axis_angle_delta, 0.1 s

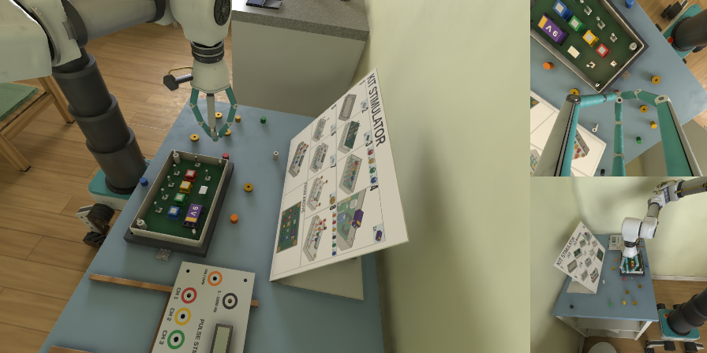R 463 -162 94, 0 0 -100, -24 97 0, 8, tips 0 -9 198, 9 6 199, -10 6 199. Base. Camera 627 -631 557, -4 62 -78, 98 16 8

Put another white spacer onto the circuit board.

position: 1.9 -3.9 -0.2; rotation: -0.26 -0.53 0.81 0.6; gripper: 0.0; thumb: 0.0 0.8 -0.3; index: -1.2 -0.5 -0.5; middle: 1.4 -0.8 -0.5
